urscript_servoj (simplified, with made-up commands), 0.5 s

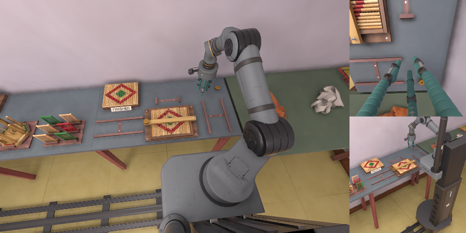R joints 53 -60 62 76 -12 49 43, 602 -76 84, 0 1 -100, 76 64 0, 39. Torso joints 781. Base. Head -6 61. Camera 4 161 862, 48 -5 -87, -11 -99 0
servoj([0.9321, -1.0407, 1.0779, 1.3272, -0.2167, 0.8604, 0.7465])
rq_move(176)
set_torso([0.781])
set_base([0.000, 0.000, 0.0000])
set_head([-0.1083, 1.0637])

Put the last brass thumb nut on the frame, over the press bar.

servoj([0.7979, -0.6502, 1.2282, 1.0117, -0.2772, 1.0528, 0.1221])
